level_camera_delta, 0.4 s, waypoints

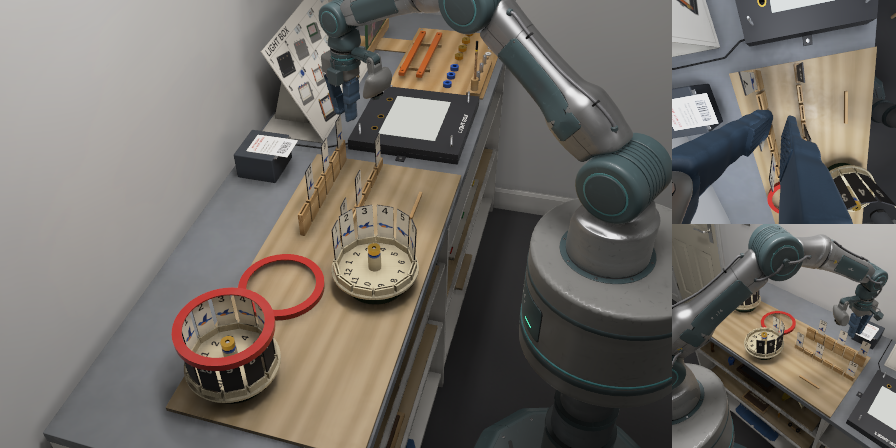R -35 963 1507, 1 100 0, 70 -1 -71, 16. Base. Camera 1175, -5 65 76, 100 7 0

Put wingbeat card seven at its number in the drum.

R476503567500451501500 B500500500
